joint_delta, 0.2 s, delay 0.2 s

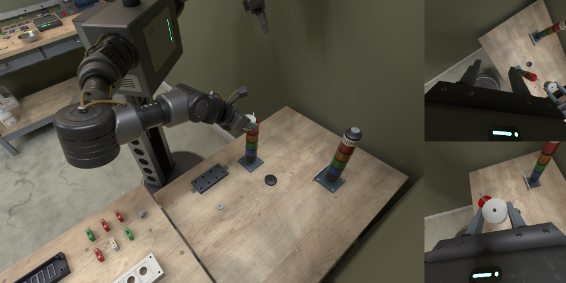R joints 111 61 -119 129 -29 -10 -80, 508 -219 305, 46 57 -68, 78 -62 0, 49. L joints 144 12 -115 111 -66 23 16, 507 111 483, 38 6 -92, 17 -99 1, 62. Torso joints 775. Base. Camera 599 -815 862, -24 63 -73, 96 27 -8

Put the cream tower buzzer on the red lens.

R535503519546468516532494 L500499500499500500500500 B500500500
